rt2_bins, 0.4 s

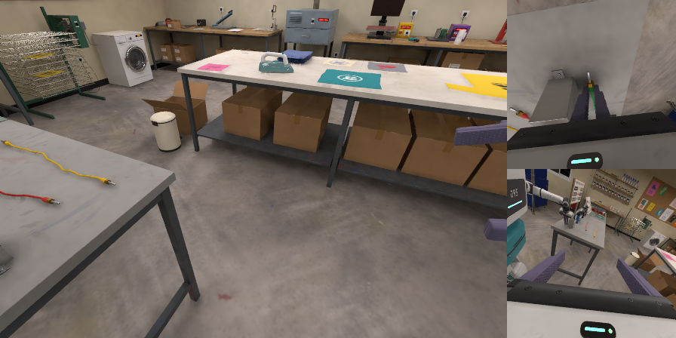R 384 -240 325, 30 90 -33, 94 -23 23, 128. L 343 651 26, 15 40 -90, -94 34 0, 13. Base. Camera 157 7 488, 80 6 -60, 7 -100 0

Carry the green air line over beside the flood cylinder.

0 128 128 128 128 128 128 0 115 98 167 111 119 132 254 128 128 128
